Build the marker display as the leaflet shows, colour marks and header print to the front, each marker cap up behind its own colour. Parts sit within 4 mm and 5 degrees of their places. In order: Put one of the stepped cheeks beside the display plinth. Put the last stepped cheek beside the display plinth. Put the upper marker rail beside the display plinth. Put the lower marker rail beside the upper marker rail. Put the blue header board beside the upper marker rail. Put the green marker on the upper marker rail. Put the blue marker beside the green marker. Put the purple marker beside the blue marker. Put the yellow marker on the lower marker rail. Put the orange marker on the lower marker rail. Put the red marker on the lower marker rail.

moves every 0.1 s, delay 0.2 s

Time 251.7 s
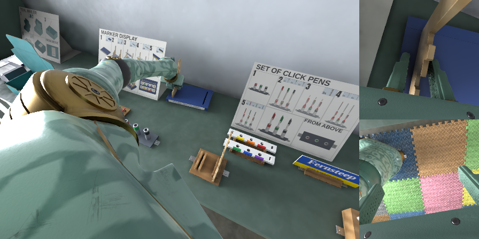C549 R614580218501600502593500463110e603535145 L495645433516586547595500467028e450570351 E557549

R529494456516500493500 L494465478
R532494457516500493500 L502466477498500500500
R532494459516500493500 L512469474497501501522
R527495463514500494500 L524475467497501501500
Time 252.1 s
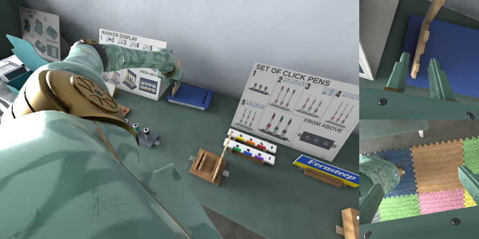C549 R627577202509597524593500463110e589539125 L493630425516586548595500467028e437557351 E557549

R521496470510500495500 L531482460496501501500
R512498484506500497500 L533487456495502501500
R505500495 L533489455495502501500
L532490454496502502500
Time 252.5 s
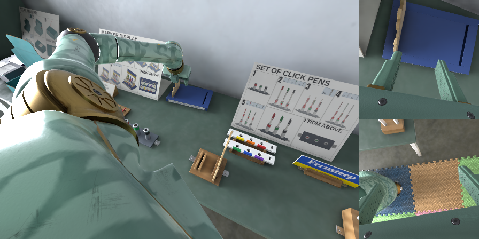C549 R636575190516591539593500463110e579540116 L504621410516589543594500465050e436553352 E557549

L531489453496502502500
L528488451495502502500
L526488450495501501500
L523489449496501501500e514502504
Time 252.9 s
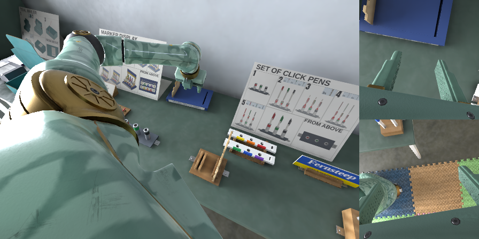C549 R636575190516591539593500463110e578540116 L517616390515592537593500463050e439556352 E557549

L522489448496502502500
L520488447495502502500
L517489445495502502500
L514488445495502502500
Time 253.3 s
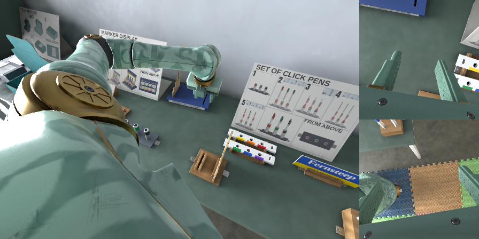C549 R636575190516591539593500463110e579540116 L526611369513594532592500461050e446559354 E557549

L512489445495502502500
L510491445496501502500
L509495443496501502500
L506503443496502502500
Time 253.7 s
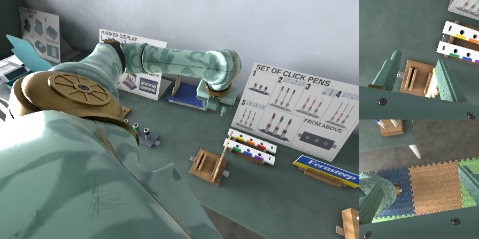C549 R636575190516591539593500463110e579540116 L532606343512596525591500459050e456562355 E557549

L503512445496502502500
L501524449496501502500
L500533454496501502500
L498540459496502501500
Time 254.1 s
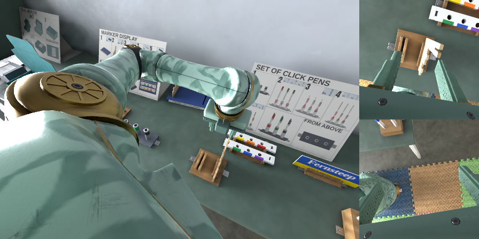C549 R636575190516591539593500463110e579540116 L533610323510597521590500457050e469567354 E557549

L497542463497502501500
L497538469498501501500
L498530476498500500500e507520488
L498517487498500500500
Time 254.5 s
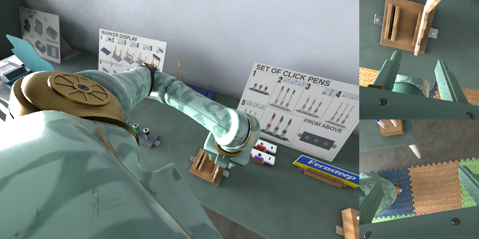C549 R636575190516591539593500463110e579540116 L532627306508598516589500455050e476578349 E557549

hold
hold
hold
L502513512500500499490
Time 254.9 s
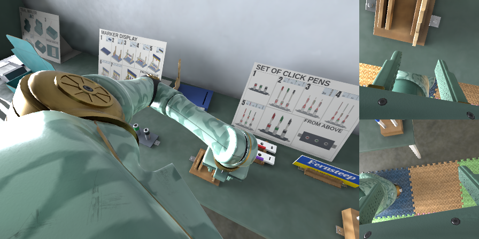C549 R636575190516591539593500463110e579540116 L532630304508599515589500455050e476582346 E557549

L504525524
L507532531
L509532530
L508529522
